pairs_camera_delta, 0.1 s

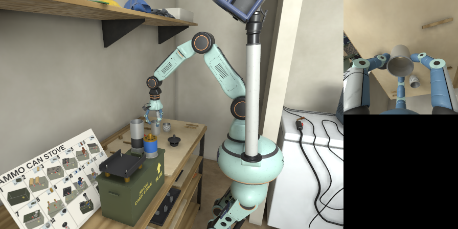R -100 49 1317, -1 94 35, -40 -32 86, 52, tips 0 -34 147, 28 16 146, -30 19 147. Base. Camera 659, 0 -94 -34

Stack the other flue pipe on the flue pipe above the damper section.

position x=-3 y=-18 z=-50 rotation rx=-0.2 ry=+0.1 rz=-0.2 grip=-15 thumb thumb_x=+0 thumb_y=+16 thumb_z=-5 index index_x=-18 index_y=-10 index_z=-7 middle middle_x=+19 middle_y=-13 middle_z=-8 | base forward=+0 left=+0 turn_left=+0.0
